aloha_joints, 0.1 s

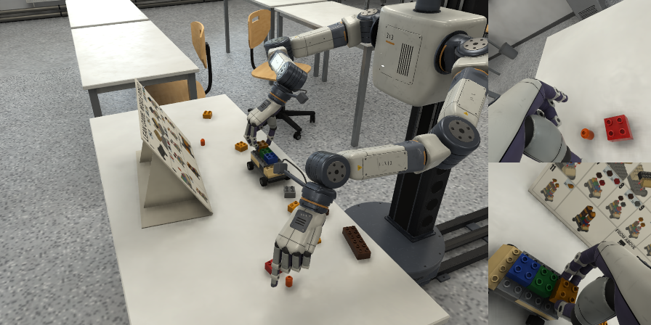R joints 75 22 -81 96 41 -84 74, 602 -20 847, 0 0 -100, 100 -1 0, 25, tips 15 26 124, 23 66 126, 6 67 125, -10 42 56, -22 42 51. L joints 67 36 -53 48 40 -63 39, 756 441 820, 0 0 -100, -87 -49 0, 69, tips 15 10 124, 16 -103 125, 6 -44 81, -10 -40 66, -22 -39 60. Torso joints 601. Base. Camera 1066 959 1455, -32 -78 -53, -92 39 -2
[1.177, 0.634, -0.931, 0.836, 0.690, -1.107, 0.676, 0.72, 0.015, 0.010, 0.124, 0.016, -0.103, 0.125, 0.006, -0.044, 0.081, -0.010, -0.040, 0.066, -0.022, -0.039, 0.060, 1.313, 0.377, -1.418, 1.672, 0.720, -1.463, 1.289, 0.26, 0.015, 0.026, 0.124, 0.023, 0.066, 0.126, 0.006, 0.067, 0.125, -0.010, 0.042, 0.056, -0.022, 0.042, 0.051, 0.601, 0.000, 0.000, 0.000]

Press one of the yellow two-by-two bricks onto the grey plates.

[1.177, 0.634, -0.931, 0.836, 0.690, -1.107, 0.675, 0.74, 0.015, 0.012, 0.123, 0.016, -0.106, 0.124, 0.006, -0.043, 0.075, -0.010, -0.040, 0.065, -0.021, -0.039, 0.060, 1.313, 0.377, -1.418, 1.672, 0.720, -1.463, 1.289, 0.11, 0.019, 0.058, 0.111, 0.021, 0.048, 0.119, 0.006, 0.051, 0.119, -0.010, 0.042, 0.056, -0.021, 0.041, 0.052, 0.601, 0.000, 0.000, 0.000]
